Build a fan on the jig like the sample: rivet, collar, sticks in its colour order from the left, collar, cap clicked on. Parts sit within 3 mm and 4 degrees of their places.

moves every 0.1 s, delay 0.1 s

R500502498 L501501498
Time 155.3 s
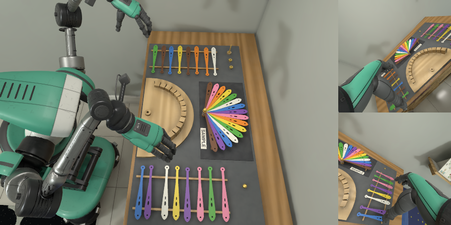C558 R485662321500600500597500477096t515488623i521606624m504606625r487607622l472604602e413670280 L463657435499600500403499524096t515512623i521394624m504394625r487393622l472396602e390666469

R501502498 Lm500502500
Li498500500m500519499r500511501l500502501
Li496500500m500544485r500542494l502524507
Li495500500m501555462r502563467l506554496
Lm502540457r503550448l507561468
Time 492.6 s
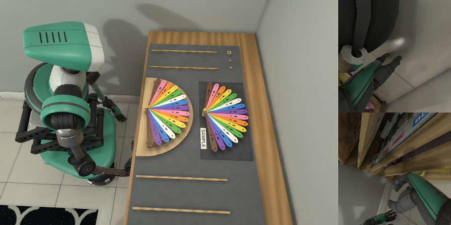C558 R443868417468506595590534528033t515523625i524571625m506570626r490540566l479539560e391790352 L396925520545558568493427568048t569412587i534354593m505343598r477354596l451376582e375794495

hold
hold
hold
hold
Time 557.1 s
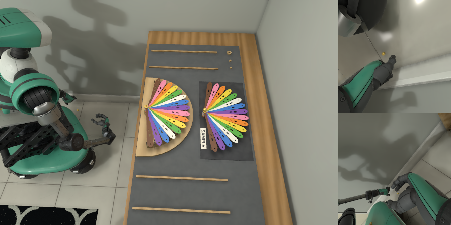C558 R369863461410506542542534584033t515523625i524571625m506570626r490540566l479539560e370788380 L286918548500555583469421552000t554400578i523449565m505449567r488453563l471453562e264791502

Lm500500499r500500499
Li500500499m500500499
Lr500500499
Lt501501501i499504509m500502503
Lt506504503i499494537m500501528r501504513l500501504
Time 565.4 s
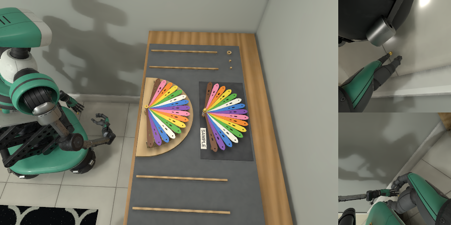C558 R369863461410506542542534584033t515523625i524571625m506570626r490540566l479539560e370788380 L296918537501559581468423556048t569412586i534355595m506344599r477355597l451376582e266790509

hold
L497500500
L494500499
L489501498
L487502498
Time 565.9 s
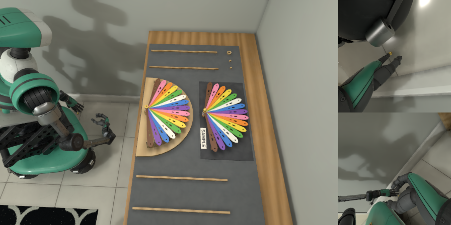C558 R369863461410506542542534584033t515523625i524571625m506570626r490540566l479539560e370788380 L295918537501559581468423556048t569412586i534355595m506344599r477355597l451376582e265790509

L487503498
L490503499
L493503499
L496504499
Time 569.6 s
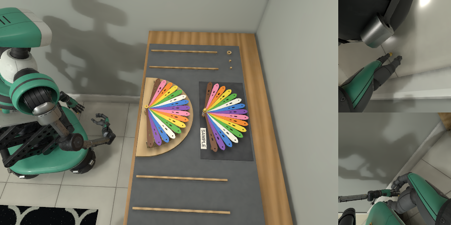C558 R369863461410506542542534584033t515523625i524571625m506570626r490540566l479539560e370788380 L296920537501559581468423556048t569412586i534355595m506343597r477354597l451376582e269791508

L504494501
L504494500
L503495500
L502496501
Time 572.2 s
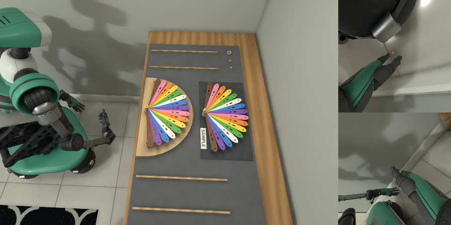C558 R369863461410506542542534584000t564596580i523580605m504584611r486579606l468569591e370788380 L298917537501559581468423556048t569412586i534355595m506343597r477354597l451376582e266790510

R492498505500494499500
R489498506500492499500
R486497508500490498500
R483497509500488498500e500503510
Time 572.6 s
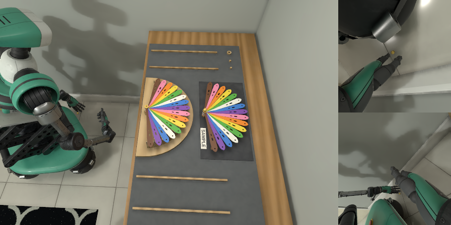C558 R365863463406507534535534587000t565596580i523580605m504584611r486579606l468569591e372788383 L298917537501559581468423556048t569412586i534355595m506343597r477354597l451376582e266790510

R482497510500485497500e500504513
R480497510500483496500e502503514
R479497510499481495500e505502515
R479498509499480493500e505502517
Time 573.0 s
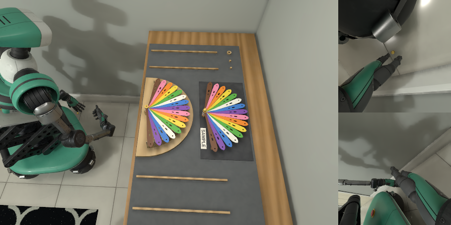C558 R357862466402512513517533593000t565596580i523580605m504584611r486579606l468569591e372789388 L298917537501559581468423556048t569412586i534355595m506343597r477354597l451376582e266790510

R479499508498478492500e505502519
R482500508497476490500e506501520
R486501508496475488500e507501522
R490502507496475485500e507500523
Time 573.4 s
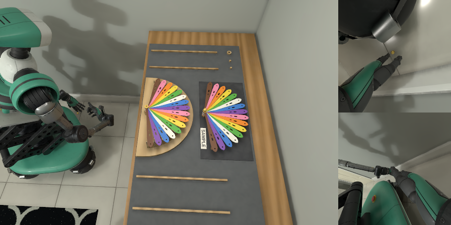C558 R349862468404523481491536593000t565596580i523580605m504584611r486579606l468569591e375790396 L298917537501559581468423556048t569412586i534355595m506343597r477354597l451376582e266790510

R496503507495475482500e507499524
R502505507494475478500e507498525
R509508508494477475500e507497525
R516511509494480472500e506497524
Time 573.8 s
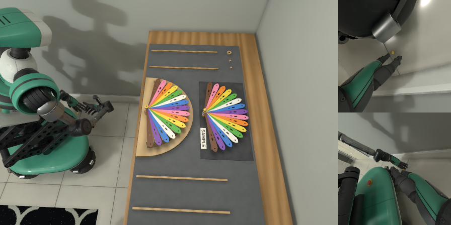C558 R349865470426543448471549582000t565596580i523580605m504584611r486579606l468569591e377789406 L298917537501559581468423556048t569412586i534355595m506343597r477354597l451376582e266790510

R522514512495483469500e504497522
R527516514497486466500e502497520
R532516517500489464500e501497517
R535514522504491463500e499497515
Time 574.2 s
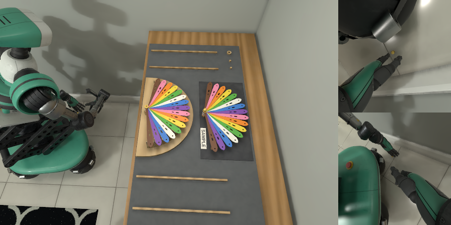C558 R360871474464563432479566572000t565596580i523580605m504584611r486579606l468569591e378788415 L298917537501559581468423556048t569412586i534355595m506343597r477354597l451376582e266790510

R537510526507491463500e498498514
R537504530510491464500e497499512
R535501530511491465500e496500510
R532501527512491466500e493501507
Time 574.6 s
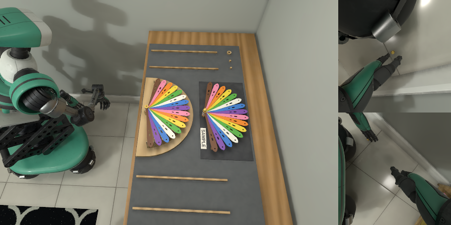C558 R377875485508577437504563577000t565596580i523580605m504584611r486579606l468569591e377788421 L298917537501559581468423556048t569412586i534355595m506343597r477354597l451376582e266790510

R527502521512491468500e490503504
R521501517512490470500e487504500
R514501515511488473500e485506498
R508498516511486474500e484506498
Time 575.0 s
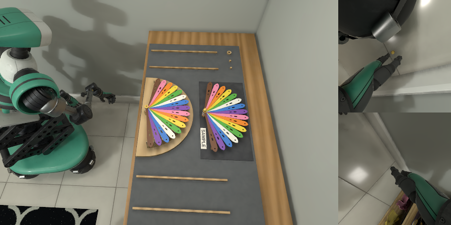C558 R389875494549573453517545588000t565596580i523580605m504584611r486579606l468569591e373789422 L298917537501559581468423556048t569412586i534355595m506343597r477354597l451376582e266790510

R501497516511485476500e484506497
R494494516511483478500e484505496
R487494516510481479500e484505495
R483492516509478479500e485504495
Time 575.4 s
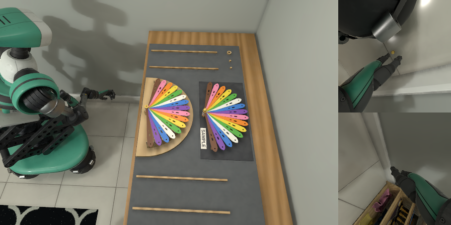C558 R390873503578558477509526596000t565596580i523580605m504584611r486579606l468569591e366791421 L298917537501559581468423556048t569412586i534355595m506343597r477354597l451376582e266790510

R480490517506474478500e488504496
R479486520503470475500e492502498
R478483523499467470500e496501502
R476482524497465466500e500500504
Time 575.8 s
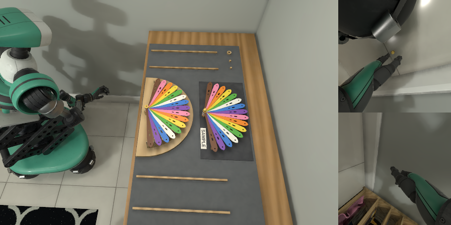C558 R383867512595529514479522595000t565596580i523580605m504584611r486579606l468569591e362792420 L298917537501559581468423556048t569412586i534355595m506343597r477354597l451376582e266790510

R474481523496465463500e503499505
R472484520496465462500e505498506
R470487516496466462500e506497506
R468492511496468463500e506497506
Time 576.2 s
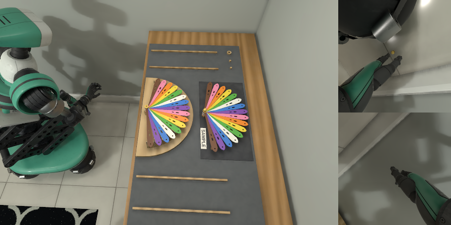C558 R371858522580485558453545576000t565596580i523580605m504584611r486579606l468569591e364791422 L298917537501559581468423556048t569412586i534355595m506343597r477354597l451376582e266790510

R468496506497470464500e505497505
R468500502498472466500e505498505
R470503498499474469500e505498504
R472506495499476472500e505498504
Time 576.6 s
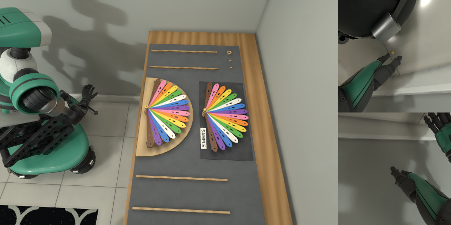C558 R356856526534458584456572554000t565596580i523580605m504584611r486579606l468569591e366790424 L298917537501559581468423556048t569412586i534355595m506343597r477354597l451376582e266790510

R476508493500478474500e505498504
R479509491500480476500e504498504
R482510490500483479500e503499503
R487509491500485482500e503498502
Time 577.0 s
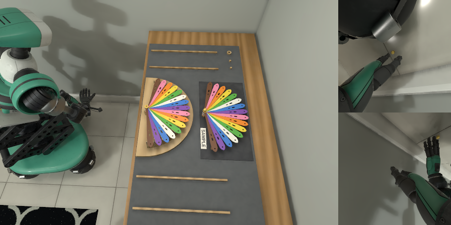C558 R345860523492454589470586541000t565596580i523580605m504584611r486579606l468569591e367789426 L298917537501559581468423556048t569412586i534355595m506343597r477354597l451376582e266790510

R488509491500487485500
R492508492500490488500
R494506493501492491500
R496503496501495494500
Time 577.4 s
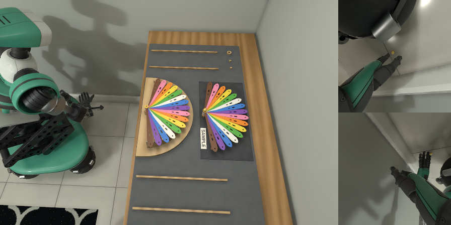C558 R340864519468458585481591537000t565596580i523580605m504584611r486579606l468569591e368789426 L298917537501559581468423556048t569412586i534355595m506343597r477354597l451376582e266790510

R498502498500497496500
hold
hold
hold
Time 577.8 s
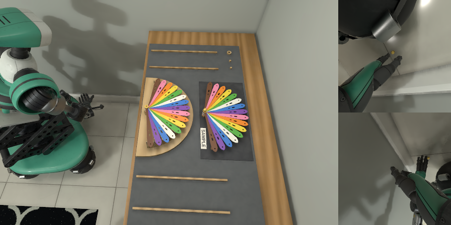C558 R339864518463460584484592537000t565596580i523580605m504584611r486579606l468569591e368789427 L298917537501559581468423556048t569412586i534355595m506343597r477354597l451376582e266790510

L495481497500500499500
L490461493501500497500
R500499500 L486449491501500496500
L493441494501500496500
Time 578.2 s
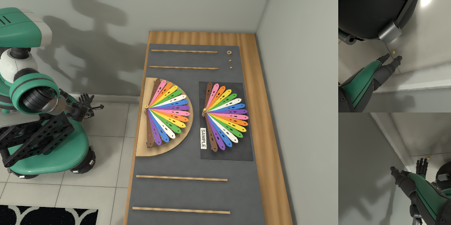C558 R339864518463460584484592537000t565596580i523580605m504584611r486579606l468569591e368789427 L296907535502558581466424556048t569412586i534355595m506343597r477354597l451376582e251782515

L501429499500499498500
L508420501
L517415500498498500500
L537408496496496499500
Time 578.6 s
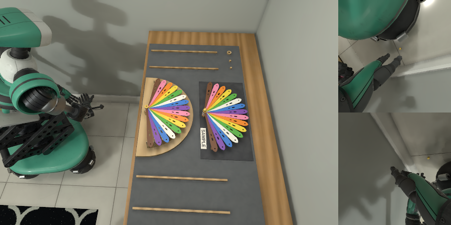C558 R339864518463460584484592537000t565596580i523580605m504584611r486579606l468569591e368789427 L297879534503559580463426556048t569412586i534355595m506343597r477354597l451376582e238764529

L558413490493494498500
L574442481493494498500
L571474477494495498500
L546492483496497499500
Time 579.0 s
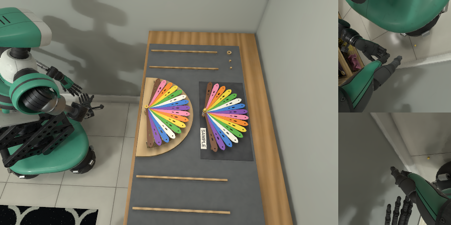C558 R339864518463460584484592537000t565596580i523580605m504584611r486579606l468569591e368789427 L320851529499567574457432560048t569412586i534355595m506343597r477354597l451376582e244768533

L517497494
hold
hold
L489499504502501500500
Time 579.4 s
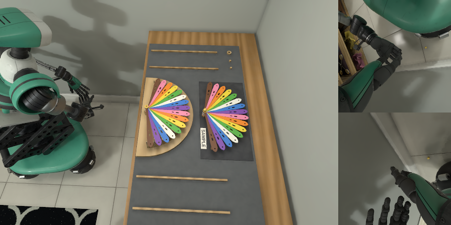C558 R339864518463460584484592537000t565596580i523580605m504584611r486579606l468569591e368789427 L328850526498569573456434561048t569412586i534355595m506343597r477354597l451376582e247771531

L478499508
L471499510502501500500
L471500511503502501500
L472500510503502501500
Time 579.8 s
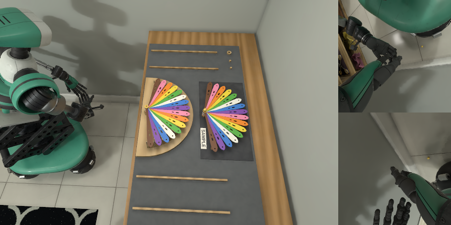C558 R339864518463460584484592537000t565596580i523580605m504584611r486579606l468569591e368789427 L319850529498567574457432560048t569412586i534355595m506343597r477354597l451376582e241762535

L472501510503501501500
L474512508503502501500
L476524505503502501500
L477532504503502501500
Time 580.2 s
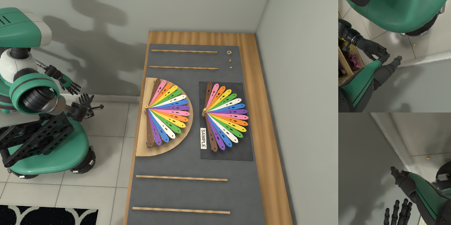C558 R339864518463460584484592537000t565596580i523580605m504584611r486579606l468569591e368789427 L308853533500564577460429558048t569412586i534355595m506343597r477354597l451376582e238756537

L477532503503502501500
L477532503503503501500
L478533503503503501500
L484538502
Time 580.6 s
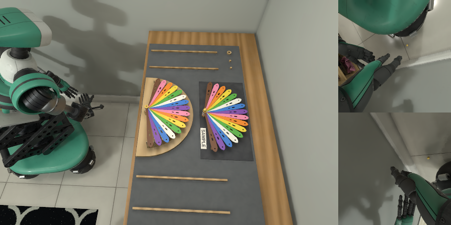C558 R339864518463460584484592537000t565596580i523580605m504584611r486579606l468569591e368789427 L299866534502560580463426556048t569412586i534355595m506343597r477354597l451376582e237760532

L489542500501501500500
L493545499
L493546499500501500500
L493546499500501500500
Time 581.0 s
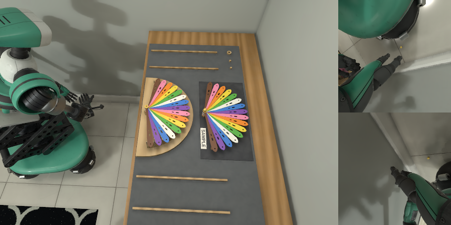C558 R339864518463460584484592537000t565596580i523580605m504584611r486579606l468569591e368789427 L295883535502558581463425555048t569412586i534355595m506343597r477354597l451376582e240771523

L493545499500501500500
L494541500500501500500
L497536503
L498532504
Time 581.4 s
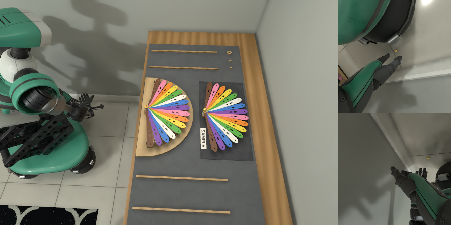C558 R339864518463460584484592537000t565596580i523580605m504584611r486579606l468569591e368789427 L292901535503558582464424555048t569412586i534355595m506343597r477354597l451376582e248781514

L499530504
L498527502
L498523502500500499500
L499518502
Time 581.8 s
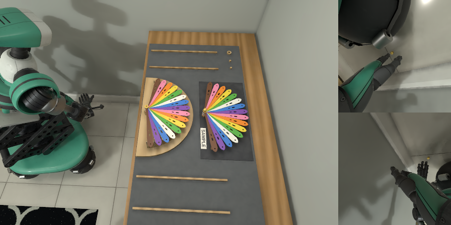C558 R339864518463460584484592537000t565596580i523580605m504584611r486579606l468569591e368789427 L292913536504558582464425555048t569412586i534355595m506343597r477354597l451376582e257788507

L499514501
L500510501
L499507500
hold
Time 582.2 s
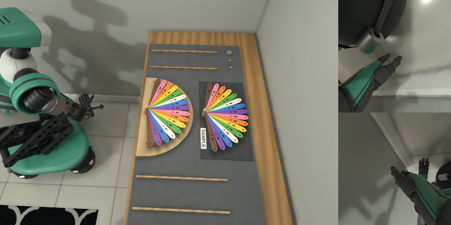C558 R339864518463460584484592537000t565596580i523580605m504584611r486579606l468569591e368789427 L292919537504557582464425555048t569412586i534355595m506343597r477354597l451376582e264791504

hold
hold
hold
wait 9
L500502499
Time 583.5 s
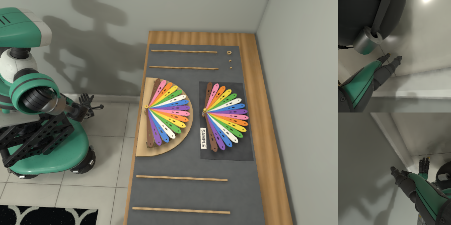C558 R339864518463460584484592537000t565596580i523580605m504584611r486579606l468569591e368789427 L292919537504558582464425555048t569412586i534355595m506343597r477354597l451376582e264791504

L501504499
L501506499
L501506500
L499507500
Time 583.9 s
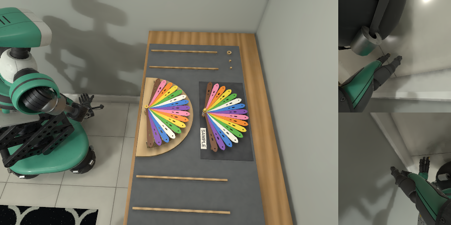C558 R339864518463460584484592537000t565596580i523580605m504584611r486579606l468569591e368789427 L292921536504558582464425555048t569412586i534355595m506343597r477354597l451376582e269792504

L500506500
L500505500
L500504500
L500504500
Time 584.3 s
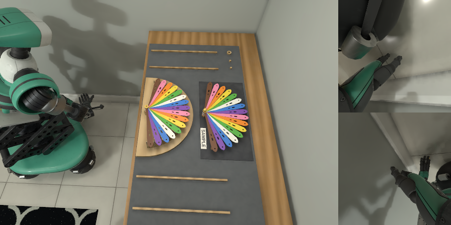C558 R339864518463460584484592537000t565596580i523580605m504584611r486579606l468569591e368789427 L292923536504557582464425555048t569412586i534355595m506343597r477354597l451376582e275793504

L500503500
L500502500
hold
hold
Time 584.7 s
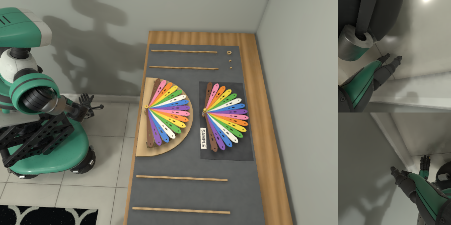C558 R339864518463460584484592537000t565596580i523580605m504584611r486579606l468569591e368789427 L292925536504558582464425555048t569412586i534355595m506343597r477354597l451376582e280794504

L500500501
hold
hold
hold
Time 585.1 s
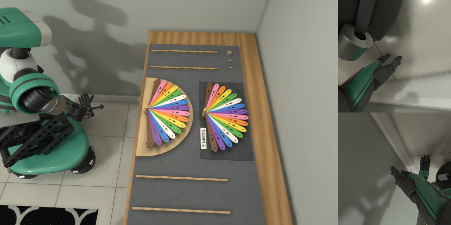C558 R339864518463460584484592537000t565596580i523580605m504584611r486579606l468569591e368789427 L292925537504558581464425555048t569412586i534355595m506342597r477354597l451376582e281794504

Lt502503502i500500499r499497496
Lt510522512i497502502m499504504r500497496
Lt504559527i491508508m499513509r503503502l503500500
Lt476590529i490510508m499521511r507507506l508499501
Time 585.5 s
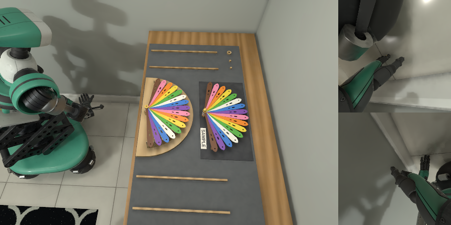C558 R339864518463460584484592537000t565596580i523580605m504584611r486579606l468569591e368789427 L292925536505558581464425556067t578436600i530360601m505347601r478353595l451376582e280794504

Lt442596511i492507505m499522508r509514509l512499501
Lt444567494i496509504m501511502r507509505l513499501
Lt464533489i496502500m502504500l510500501
Lt487513491i496501499m504503499r501504501l506500500
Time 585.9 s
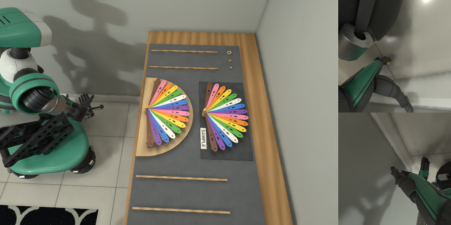C558 R339864518463460584484592537000t565596580i523580605m504584611r486579606l468569591e368789427 L292925537504558582464425555096t519532612i526371609m501366608r487366603l466375583e281794504

Li496499498m504504500
Li495499498m504505500
Lt500501498i494499498m505504501
hold
